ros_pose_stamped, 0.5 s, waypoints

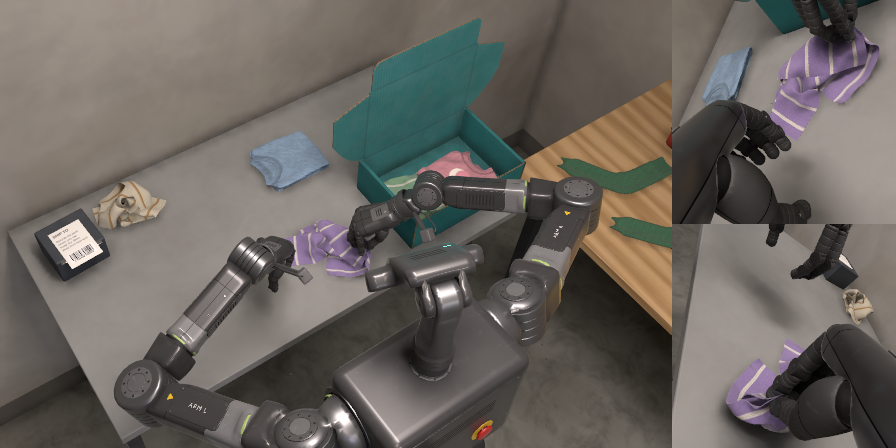R 428 -202 68, 8 16 -98, 43 89 18, 0, tips 13 40 123, 21 49 125, 3 49 125, -13 47 122, -28 49 109. L 450 3 106, 1 0 -100, -59 81 -1, 50, tips 15 -14 124, 21 -79 125, 4 -79 125, -13 -80 121, -28 -82 109. Base. Camera -368 486 1560, 48 -36 -80, -57 -82 3
right_pose: {position: {x: 0.4282, y: -0.2018, z: 0.0677}, orientation: {x: 0.223, y: 0.971, z: 0.087, w: 0.023}}
right_gripper: {position: 0.0000}
right_thumb: {thumb_x: 0.0132, thumb_y: 0.0401, thumb_z: 0.1234}
right_index: {index_x: 0.0214, index_y: 0.0485, index_z: 0.1251}
right_middle: {middle_x: 0.0028, middle_y: 0.0491, middle_z: 0.1247}
right_ring: {ring_x: -0.0126, ring_y: 0.0468, ring_z: 0.1220}
right_little: {little_x: -0.0278, little_y: 0.0494, little_z: 0.1092}
left_pose: {position: {x: 0.4503, y: 0.0031, z: 0.1059}, orientation: {x: -0.311, y: 0.950, z: -0.001, w: 0.005}}
left_gripper: {position: 0.0500}
left_thumb: {thumb_x: 0.0150, thumb_y: -0.0144, thumb_z: 0.1242}
left_index: {index_x: 0.0206, index_y: -0.0793, index_z: 0.1253}
left_middle: {middle_x: 0.0041, middle_y: -0.0794, middle_z: 0.1252}
left_ring: {ring_x: -0.0126, ring_y: -0.0799, ring_z: 0.1213}
left_little: {little_x: -0.0277, little_y: -0.0819, little_z: 0.1092}
base: {forward: 0.0000, left: 0.0000, turn_left: 0.000}

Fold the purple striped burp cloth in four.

right_pose: {position: {x: 0.4354, y: -0.2020, z: 0.0637}, orientation: {x: 0.221, y: 0.971, z: 0.086, w: 0.018}}
right_thumb: {thumb_x: 0.0212, thumb_y: 0.0821, thumb_z: 0.0974}
right_index: {index_x: 0.0177, index_y: 0.0232, index_z: 0.1111}
right_middle: {middle_x: 0.0053, middle_y: 0.0371, middle_z: 0.1179}
right_ring: {ring_x: -0.0126, ring_y: 0.0476, ring_z: 0.1220}
right_little: {little_x: -0.0278, little_y: 0.0501, little_z: 0.1092}
left_pose: {position: {x: 0.4591, y: 0.0018, z: 0.1019}, orientation: {x: -0.313, y: 0.950, z: 0.000, w: 0.002}}
left_gripper: {position: 0.0499}
left_thumb: {thumb_x: 0.0150, thumb_y: -0.0139, thumb_z: 0.1242}
left_index: {index_x: 0.0207, index_y: -0.0791, index_z: 0.1253}
left_middle: {middle_x: 0.0041, middle_y: -0.0791, middle_z: 0.1252}
left_ring: {ring_x: -0.0126, ring_y: -0.0803, ring_z: 0.1213}
base: {forward: -0.0192, left: 0.0007, turn_left: 0.000}
